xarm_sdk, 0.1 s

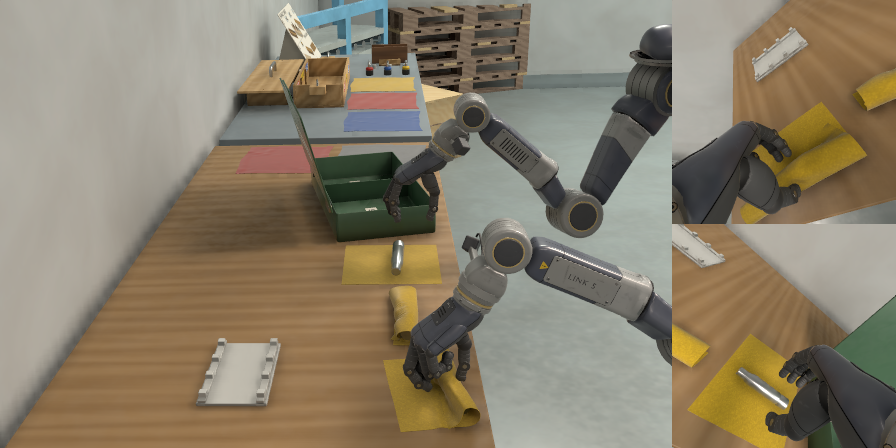R 575 -116 952, -1 0 -100, 100 0 -1, 50, tips 15 14 124, 21 79 126, 4 79 125, -12 80 122, -28 81 109. L 545 345 870, -14 -2 -99, -98 -15 14, 38, tips 15 -20 124, 24 -72 126, 6 -73 125, -10 -40 66, -22 -39 60. Base. Camera 621 1350 1542, 7 -92 -38, -100 -6 -4
right.set_servo_cartesian([574.8, -116.1, 951.9, -179.7, -0.1, 89.9])
right.set_gripper_position(442)
right.move_thumb(15.3, 14.5, 124.3)
right.move_index(21.2, 79.3, 125.8)
right.move_middle(3.9, 79.3, 125.4)
right.move_ring(-12.1, 79.5, 121.7)
right.move_little(-27.8, 81.4, 109.4)
left.set_servo_cartesian([544.7, 344.6, 869.8, 172.1, -0.2, -81.0])
left.set_gripper_position(333)
left.move_thumb(15.1, -19.8, 124.5)
left.move_index(23.7, -72.0, 125.6)
left.move_middle(6.3, -72.8, 125.1)
left.move_ring(-9.8, -40.2, 66.0)
left.move_little(-21.5, -38.8, 59.5)
base.move(0.0, 0.0, 0.0)

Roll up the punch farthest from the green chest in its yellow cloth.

right.set_servo_cartesian([574.7, -115.9, 951.9, -179.7, -0.1, 89.9])
right.set_gripper_position(443)
right.move_thumb(15.4, 14.8, 124.3)
right.move_index(21.1, 79.4, 125.7)
right.move_middle(4.0, 78.9, 125.4)
right.move_ring(-12.1, 79.7, 121.7)
right.move_little(-26.9, 81.4, 109.2)
left.set_servo_cartesian([551.8, 345.8, 870.2, 172.1, -0.2, -81.0])
left.set_gripper_position(319)
left.move_thumb(15.1, -21.8, 124.4)
left.move_index(23.6, -72.7, 125.8)
left.move_middle(6.4, -73.4, 125.6)
left.move_ring(-9.8, -40.3, 66.2)
left.move_little(-21.3, -38.8, 59.5)
base.move(0.1, 0.0, 0.0)
